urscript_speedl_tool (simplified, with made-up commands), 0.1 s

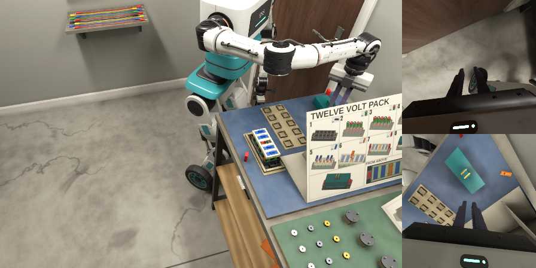R 507 702 761, -6 100 -7, 81 1 -58, 17. L 389 1302 1386, 0 100 0, 4 0 -100, 30. Base. Camera 1672, 0 74 67, 100 0 0

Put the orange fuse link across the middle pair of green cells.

right: speedl(in_tool([0.094, 0.103, -0.012, -0.18, -0.18, -1.38]), a=5)
right: rq_move(222)
left: speedl(in_tool([0.000, 0.000, 0.000, 0.00, 0.00, 0.00]), a=5)
left: rq_move(196)
set_base([0.000, 0.000, 0.00])
